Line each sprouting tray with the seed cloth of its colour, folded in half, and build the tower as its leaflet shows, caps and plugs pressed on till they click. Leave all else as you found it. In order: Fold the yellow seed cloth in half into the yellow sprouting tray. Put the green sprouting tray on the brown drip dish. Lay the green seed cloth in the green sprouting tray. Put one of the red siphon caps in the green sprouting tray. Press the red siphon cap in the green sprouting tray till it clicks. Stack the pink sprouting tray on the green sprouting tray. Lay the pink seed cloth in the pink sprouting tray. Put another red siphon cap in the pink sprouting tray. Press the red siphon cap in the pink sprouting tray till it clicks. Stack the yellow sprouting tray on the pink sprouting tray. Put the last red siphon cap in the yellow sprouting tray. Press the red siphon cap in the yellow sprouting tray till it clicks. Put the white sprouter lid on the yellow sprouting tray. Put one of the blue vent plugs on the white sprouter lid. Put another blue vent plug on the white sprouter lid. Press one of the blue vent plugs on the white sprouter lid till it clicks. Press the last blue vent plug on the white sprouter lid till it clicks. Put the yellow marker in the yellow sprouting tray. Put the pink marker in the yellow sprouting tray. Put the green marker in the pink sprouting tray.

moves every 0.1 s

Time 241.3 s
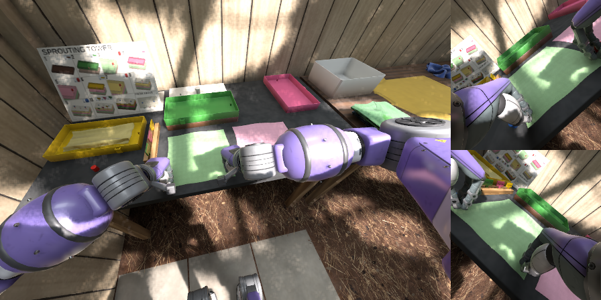C551 R503612321500600501462499593002t514540625i521554625m504561625r487554622e588553300 L453613311499600501507501400001t514460625i521447626m504442625r488446622e396575239

R499500502500500499500t502483500i500517500m500507500r500518500 L500500502500500501500t501515500i500484500m500490500r500483500
R499500502t500482500i500518500m500514500r500518500 L500500502t500518500i500482500m500484500r500482500
R499500502501500499500t500487500 L500500502500500501500t500514499i500487499
R499500502501500499500 L500499502500500501500
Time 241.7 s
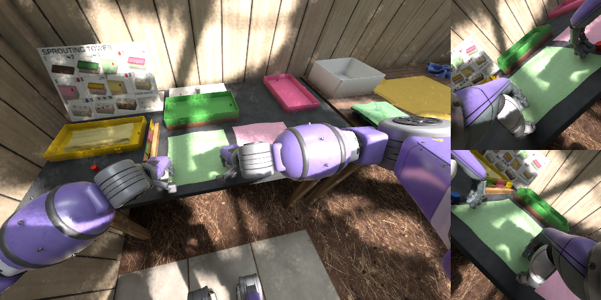C551 R503612322501600502462498593037t515521625i521573625m504573625r487574622e587553301 L453612312498600501507501400036t515479625i521428626m504427626r488427622e396575240

R499500502500500499500 L501499502500500501500
R499500502500500499500 L501500502500500501500t500501500
R499500502500500499500 L500500502
R499500502500500499500 L500500502500500501500
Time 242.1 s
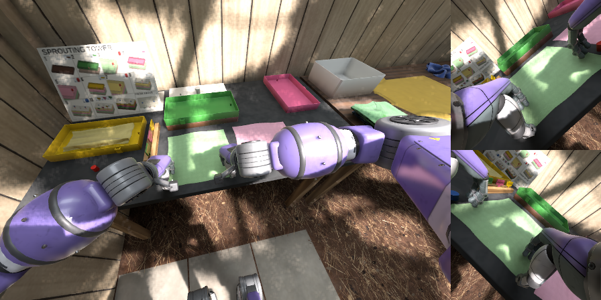C551 R502612323502600502462499593040t515519625i521574625m504574625r487575622e586553301 L453612313497600501507501400040t515481624i521426625m504426626r488426622e397575241

R499500502500500499500 L500500502
R499500502501500499500 L500500502500500501500
R499500502501500499500 L500500502
R499500502500500499500 L500500502500500501500
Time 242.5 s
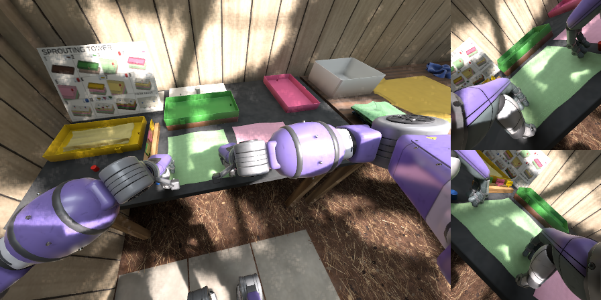C551 R502612324504600503462499593040t515519625i521574625m504574625r487575622e585553302 L453612314496600501507501400040t515481624i521426625m504426626r488426622e398576242

R499500502500500499500 L500499502
R499500502500500499500 L500499502500500501500
R500500501500500499500 L500500502
R500502501 L500502501500500501500
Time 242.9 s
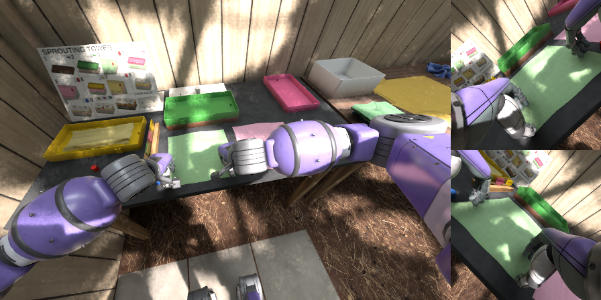C551 R502612325505600503462499593040t515519625i521574625m504574625r487575622e584553302 L453612315494600501507501400040t515481624i521426625m504426626r488426622e398576243

R500504500 L500504501
R500505500 L500505500
R500504500 L500504500
L500503500
